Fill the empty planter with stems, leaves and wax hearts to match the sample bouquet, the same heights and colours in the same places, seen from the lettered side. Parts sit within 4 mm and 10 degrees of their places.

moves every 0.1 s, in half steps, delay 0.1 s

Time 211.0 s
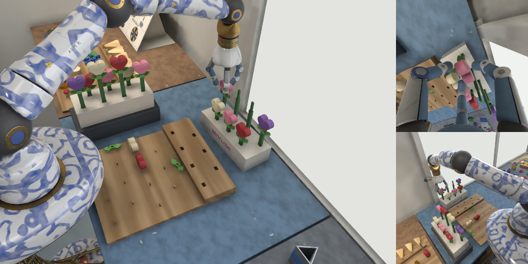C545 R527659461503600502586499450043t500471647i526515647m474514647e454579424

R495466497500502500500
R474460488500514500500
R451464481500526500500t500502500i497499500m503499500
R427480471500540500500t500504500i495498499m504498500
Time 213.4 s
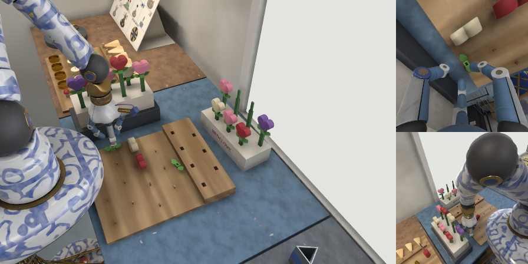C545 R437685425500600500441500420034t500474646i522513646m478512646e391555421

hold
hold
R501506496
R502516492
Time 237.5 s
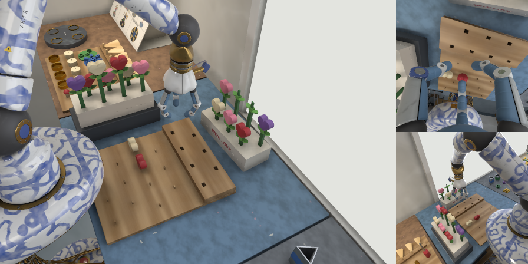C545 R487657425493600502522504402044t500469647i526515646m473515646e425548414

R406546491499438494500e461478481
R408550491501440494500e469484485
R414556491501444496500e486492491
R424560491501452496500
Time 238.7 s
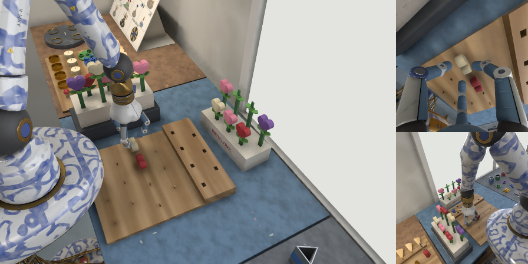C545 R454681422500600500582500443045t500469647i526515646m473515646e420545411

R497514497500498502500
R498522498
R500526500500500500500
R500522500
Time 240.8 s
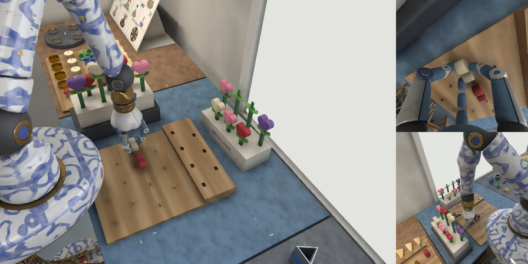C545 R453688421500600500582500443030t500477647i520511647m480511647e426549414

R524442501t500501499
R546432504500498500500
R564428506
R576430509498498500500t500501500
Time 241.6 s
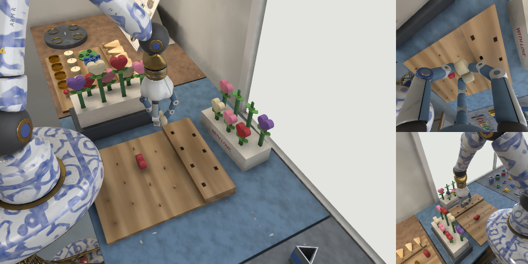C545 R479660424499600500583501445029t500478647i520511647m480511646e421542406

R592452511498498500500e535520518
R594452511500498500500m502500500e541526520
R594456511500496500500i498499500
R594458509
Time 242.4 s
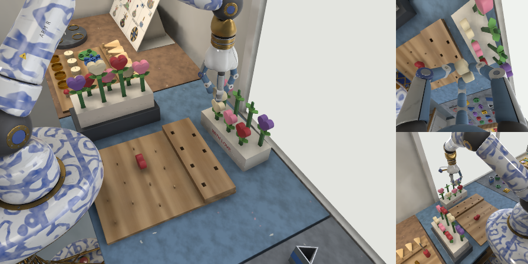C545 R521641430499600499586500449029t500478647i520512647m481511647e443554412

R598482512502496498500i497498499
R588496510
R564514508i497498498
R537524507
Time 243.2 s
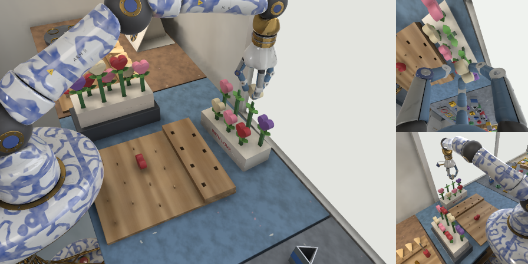C545 R544641432500600500587500451028t500478647i519511646m481511647e467575409

R500502500
R500508500500500502500
R500516502m502500499
R500518500
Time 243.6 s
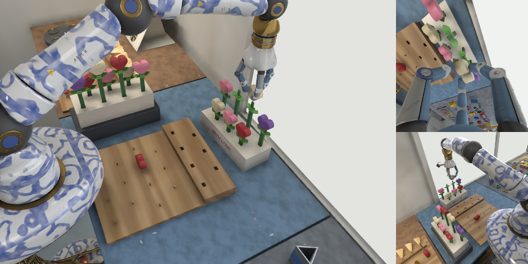C545 R544643432499600500587501451028t500478647i519511646m481511647e467575409

R500516500498500500500i497498499
R500518500
R500520500
R498518500
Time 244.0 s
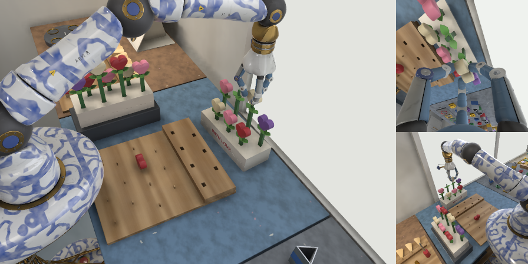C545 R544647433499600499587501451028t500478647i519511646m481511646e467577410

R500514500
R500508500
Ri497498500
hold
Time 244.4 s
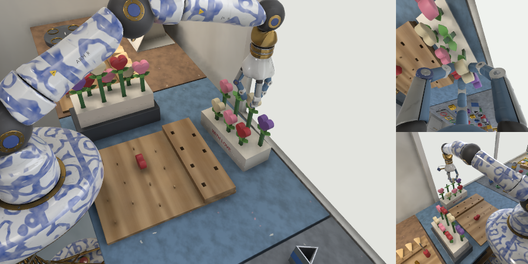C545 R544650433499600499587501451028t500478647i519511646m481511646e467577410

hold
Rt500498499i499500499m499502500
Rt500492499i505503499m493505500
Rt500491500i506504499m492506500
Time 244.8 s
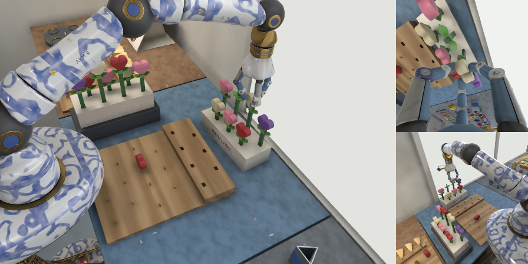C545 R544650433499600499587500451030t500477646i520511647m480511646e467577410

Ri507504499
Rt500498500i504502500m497501500
hold
R500496500t500501500
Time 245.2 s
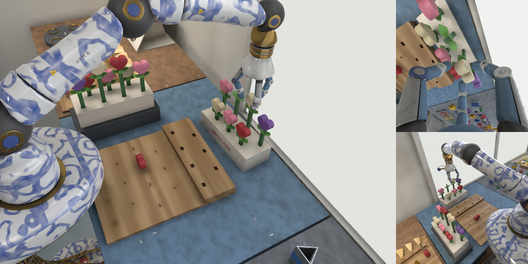C545 R544650433499600499587500451045t500469646i526515646m473516646e467577410

R500482500
R497468497
R479464491
R458466486e455448510
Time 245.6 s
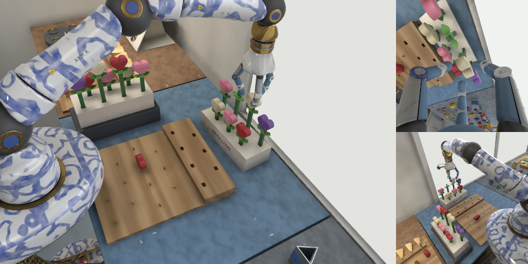C545 R543645432499600499587501451045t500470646i526515646m473516646e467576410

R435480479500502500500e433434513
R416498473500504500500e422426509
R407512468500504500500e422430501
R405520468e426438493
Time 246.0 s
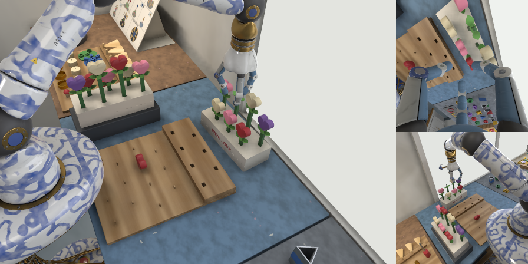C545 R528643427500600500586500449045t500470646i526515646m473516646e453562411

R407526468500502502500e434450491
R409530469498504502500e440456486
R411532469498504500500e446462484
R411534469
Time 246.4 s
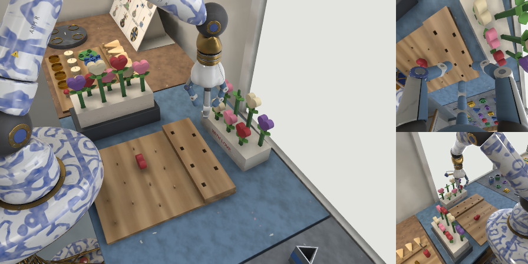C545 R507649420500600500585500447045t500470646i526515646m473516646e438549409

R411538469500502502500
R414540470500504502500
R416544473
R414546472500504500500
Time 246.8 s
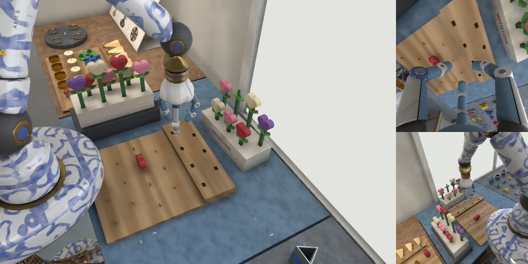C545 R488658413500600500584500445045t500470646i526515646m473516646e428542404

R416550473
R420554474500502502500
R428560475500502502500
R439562480500502500500
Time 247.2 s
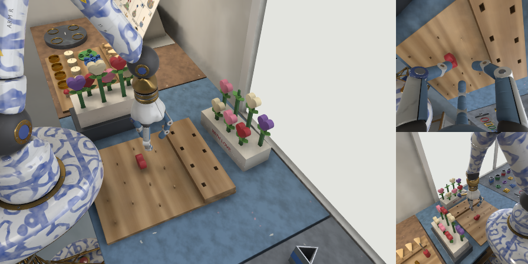C545 R470669407500600500583500444045t500470646i526515646m473516646e424539401

R456556486
R474544490
R489524495
R498508500
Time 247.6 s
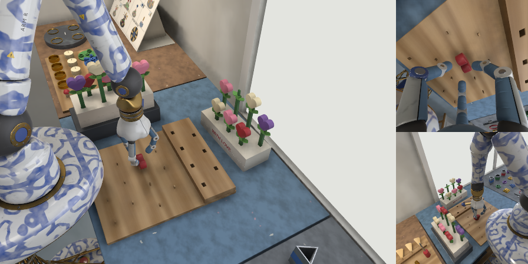C545 R461680404500600499582499443045t500470646i526515646m473516646e430542403

hold
hold
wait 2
R500506500
R500516498e514510509
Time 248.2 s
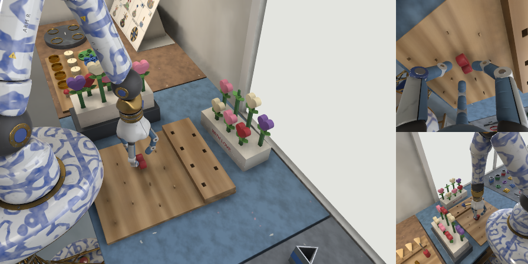C545 R461681404500600500582500443045t500470646i526515646m473516646e431542403

R502524498
R500526500
R500522500
R500518500t500502500i498499500m502499500
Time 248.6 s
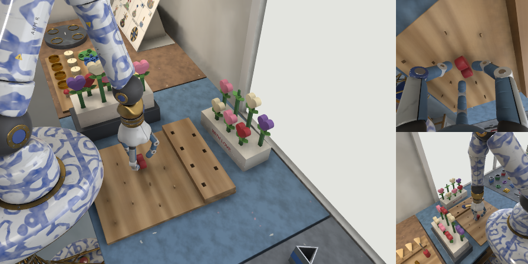C545 R461686404500600500582500443045t500470646i526515646m473516646e436545405

R500510500
R500504500t500505499i493496498m507496498
R500502500t500500501i500500501m500499500
Rt500503499i496498499m504498499
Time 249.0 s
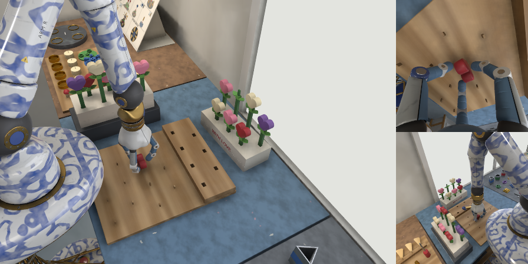C545 R461688404500600500582500443040t500472646i524514646m475514646e440547404

Rt500499500i502501501m499501501
Rt500502500i499499500m501500501
Rt500503501i497499501m502499501
Rm503498501
Rt500501500i499500500m502499500
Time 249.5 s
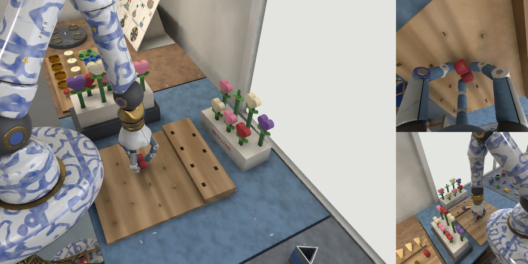C545 R461688404500600500582500443035t500475646i522512646m477513647e440547404

Rt500505498i494496497m507496497
Rt500502499i498499499m502499499
Rt500505499i494496498m506497498
Rt500505499i493496498m506497498
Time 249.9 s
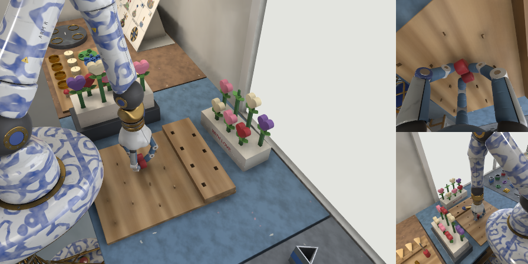C545 R461688404500600500582500443028t500478646i519511646m481511646e440547404

hold
Ri492496497
Rt500502499i494497498m503500499
Rt500501500i496497499m502501500
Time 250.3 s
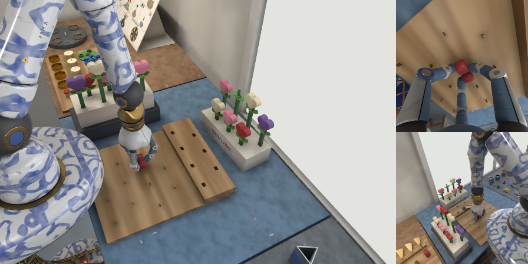C545 R461688404500600500582500443025t500480646i519511646m483509645e440547404

Rt500499500i497497499m501502500
R500496500i498498499m500503500
R500480500m500502500
R504460501i498499499
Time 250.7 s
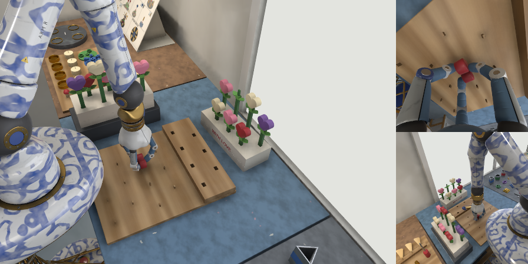C545 R461688404500600500582500443026t500479646i520511647m482510646e440547404

R522442513t500501500i497498499m501500500
R542430524t500502499i495497498m503499499
R560428534500498500500i494497498
R571432539498496500500t500502499i495497498
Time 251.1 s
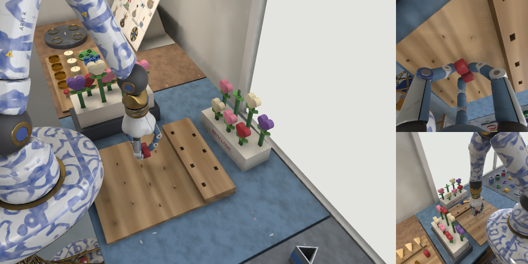C545 R466676407500600500582500443026t500479646i520511647m482510646e427542404

R579438543498496500500
R582444545500496500500
R583446548500496500500
R583450548500496500500
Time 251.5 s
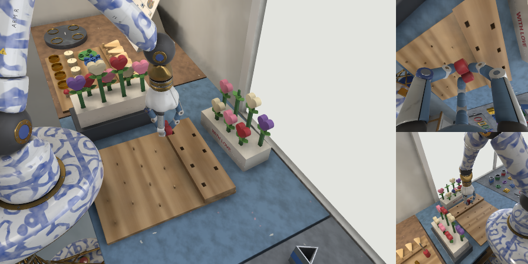C545 R483662416500600500584500445026t500479646i519511647m482509645e426542405

R585452550500496498500
R587456549500496498500
R587458549500496500500e543540528
R585460550500496500500
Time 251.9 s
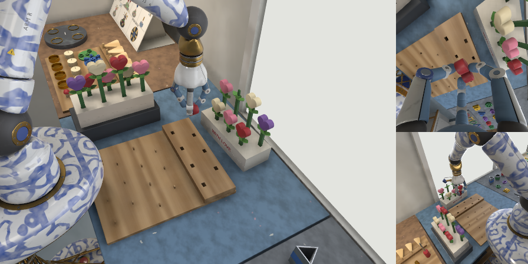C545 R501651427500600500585500448026t500479646i519511647m482509645e433548411

R585464550500496498500
R589466551502496498500
R587470549502496498500
R583478548502496498500m503501499
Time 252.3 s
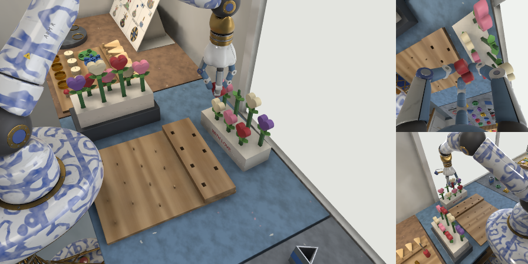C545 R520643438499600499587500451026t500479646i519511647m482509645e446560415

R563494537
R542506524502498498500
R522504513
Ri495496498
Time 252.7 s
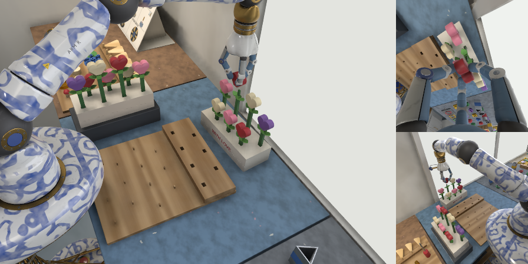C545 R534641446499600499588500452026t500479646i519511647m483509645e460573415

R500500500m503500500
hold
R500502500i494497498m503499500
R500510500503502497500
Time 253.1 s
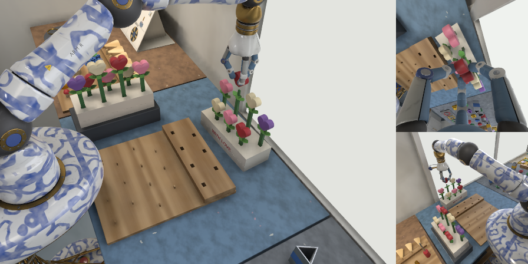C545 R535641447500600500588500453025t500479646i520511647m483509646e461574415

R500518498505504495500t500501500i496498498m501500499
R500518498505504497500
R500516498t500500501i498499499m500501500
R500518500m500502500
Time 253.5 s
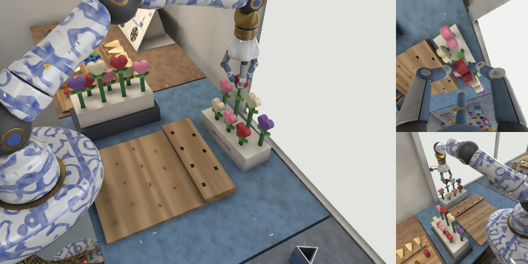C545 R536645447502600503587500451026t500479646i519511647m482509646e459573416

R500518500
R498518500
R498514500i499499499m500501500
R500508500i499499500
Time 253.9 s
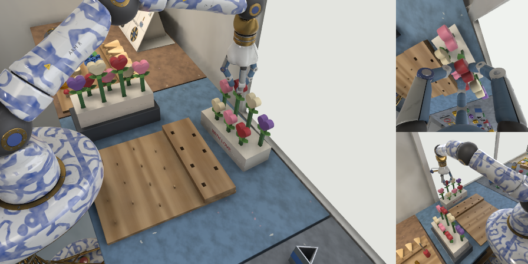C545 R535649447502600503587500450027t500479647i520511647m482510646e459573416

hold
hold
Rt500499499
hold
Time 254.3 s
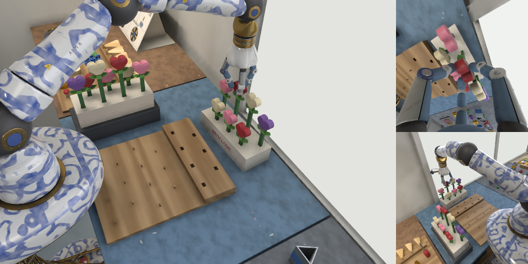C545 R535650447502600503587500450027t500479647i520512647m482510646e459574416

Rt500500501i499500500
Rt500500501i501500500
Rt500499501i501501500m499501500
Rt500498500i502501500m498501500
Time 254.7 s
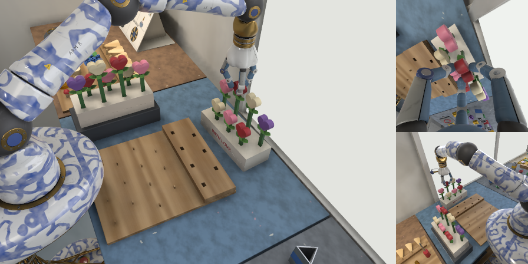C545 R535650447502600503587500450028t500478647i521512647m482510646e459574416

Rt500497500i503502500m497502500
Rt500493499i505503499m494503500
Rt500493500m494504501
hold
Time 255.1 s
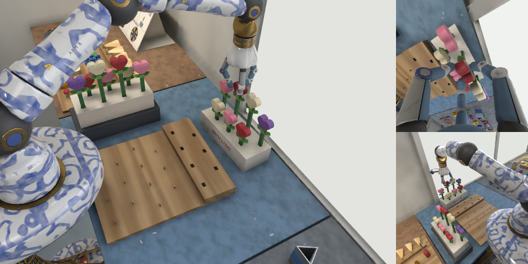C545 R535650447502600503587500450035t500475647i524513647m479512646e459574416

hold
R500496500t500499500
R500480500
R496462501t500498500i502501501m498502500
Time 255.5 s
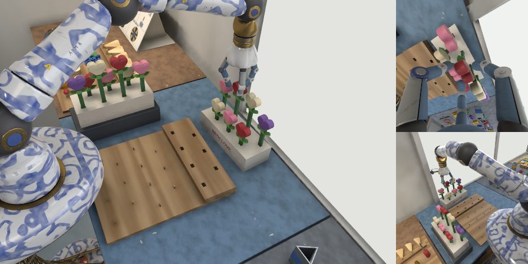C545 R535650447502600503587500450044t500470647i526515646m474514647e459574416

R481444510t500492500i507504501m493504500
R462436524i507504500m493504500e467472509
R442438538
R430448546498500502500
